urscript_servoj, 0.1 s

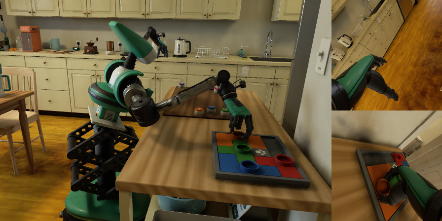R joints 140 101 -95 95 50 -99 60, 417 -681 901, -2 -2 -100, 21 -98 1, 49, tips 15 12 124, 24 77 126, 6 76 126, -10 43 56, -22 42 51. L joints 114 77 -44 91 66 -109 29, 510 510 1057, 0 0 -100, -87 -49 0, 96, tips 15 12 123, 21 -106 124, 4 -106 125, -12 -107 122, -28 -104 102. Torso joints 87. Base. Camera -160 -1423 1284, 33 89 -32, 94 -34 2
servoj([2.4366, 1.7587, -1.6544, 1.6494, 0.8729, -1.7289, 1.0461]) # right
rq_move(124) # right
set_thumb([0.015, 0.012, 0.124]) # right
set_index([0.024, 0.077, 0.126]) # right
set_middle([0.006, 0.076, 0.126]) # right
set_ring([-0.010, 0.043, 0.056]) # right
set_little([-0.022, 0.042, 0.051]) # right
servoj([1.9906, 1.3394, -0.7714, 1.5858, 1.1456, -1.8968, 0.5079]) # left
rq_move(0) # left
set_thumb([0.015, 0.012, 0.123]) # left
set_index([0.021, -0.106, 0.124]) # left
set_middle([0.004, -0.106, 0.125]) # left
set_ring([-0.012, -0.107, 0.122]) # left
set_little([-0.028, -0.104, 0.102]) # left
set_torso([0.087])
set_base([0.000, 0.000, 0.0000])

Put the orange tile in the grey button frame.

servoj([2.4385, 1.7524, -1.6448, 1.6448, 0.8718, -1.7379, 1.0400]) # right
rq_move(117) # right
set_thumb([0.015, 0.011, 0.124]) # right
set_index([0.024, 0.079, 0.126]) # right
set_middle([0.006, 0.078, 0.126]) # right
set_ring([-0.011, 0.042, 0.056]) # right
